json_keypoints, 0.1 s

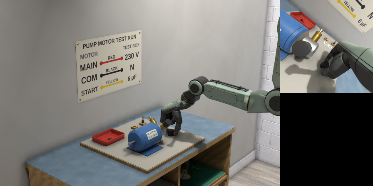R 545 -84 39, 1 0 -100, 96 -26 1, 16, tips 19 32 149, 20 83 150, 8 52 89, -13 48 80. Base. Camera -63 1484 751, 42 -86 -30, -90 -44 0
{"arm": {"points": [544.5, -84.0, 158.7, 527.6, -79.3, 38.6, 562.7, -88.9, 38.7], "thumb": [19.2, 32.2, 148.8], "index": [20.0, 83.2, 149.8], "middle": [8.3, 52.3, 89.4], "ring": [-13.3, 48.0, 79.7]}, "base": [0.0, 0.0, 0.000]}

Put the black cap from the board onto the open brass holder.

{"arm": {"points": [544.5, -83.9, 158.8, 530.1, -80.0, 38.7, 560.0, -88.2, 38.9], "thumb": [19.2, 36.2, 148.8], "index": [20.0, 79.1, 149.8], "middle": [8.3, 52.3, 89.5], "ring": [-13.3, 48.0, 79.8]}}
